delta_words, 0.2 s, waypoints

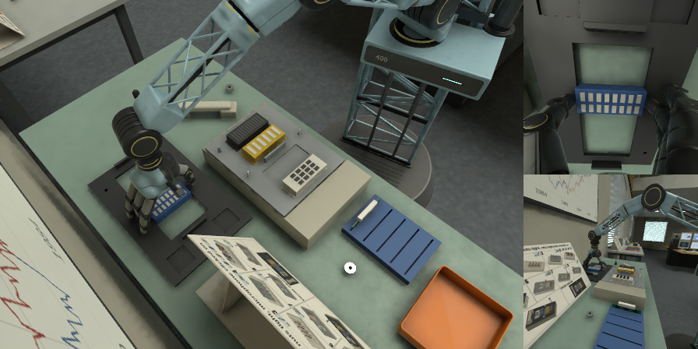R -278 863 495, -2 100 1, -71 -1 -70, 118, tips 0 -72 176, 30 95 176, 0 69 178, -30 95 176. Base. Camera 899, -2 84 55, 100 3 0

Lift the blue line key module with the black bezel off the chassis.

R up 4 tipaway 0 open 2t500498501i500501500m500501500r500500500 B500500500
